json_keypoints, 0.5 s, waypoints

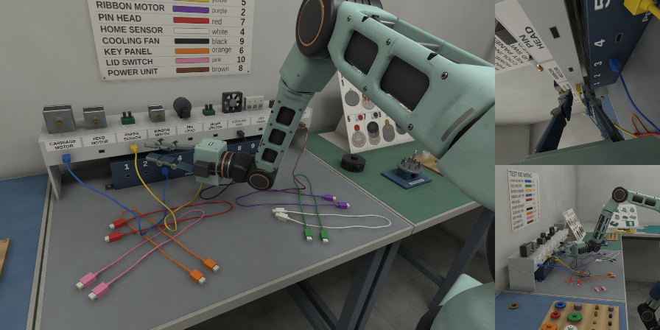R 732 2 922, 82 57 0, 0 0 -100, 25. Base. Camera 87 258 1263, 66 -58 -49, -63 -77 6
{"arm": {"points": [633.1, -65.7, 922.1, 732.1, 2.4, 944.0, 731.9, 2.2, 899.1]}, "base": [0.0, 0.0, 0.000]}

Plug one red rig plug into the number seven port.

{"arm": {"points": [562.2, -71.6, 967.5, 664.3, -5.4, 977.7, 663.1, -12.0, 933.3]}, "base": [-0.1, 0.0, 0.000]}
